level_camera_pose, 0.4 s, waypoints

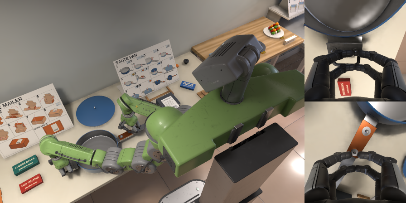R -166 1164 758, 0 100 0, -87 0 49, 10, tips 18 -14 132, 18 12 131, -18 6 130, -18 -6 130. L -494 1166 521, 0 100 0, 51 0 -86, 11, tips 18 14 131, 18 -12 131, -18 -6 130, -18 6 130. Base. Camera 2041, -3 77 64, 100 3 0
R458791439500600500413500549010t500500500i500500500m500500500r500500500 L377791380500600500551500414011t500500500i500500500m500500500r500500500 B500500500

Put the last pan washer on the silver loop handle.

R459793439500600500413500549000t500505497i500495498m500495498r500505498 L377794380500600500551500414000t500496498i500507496m500503498r500497498
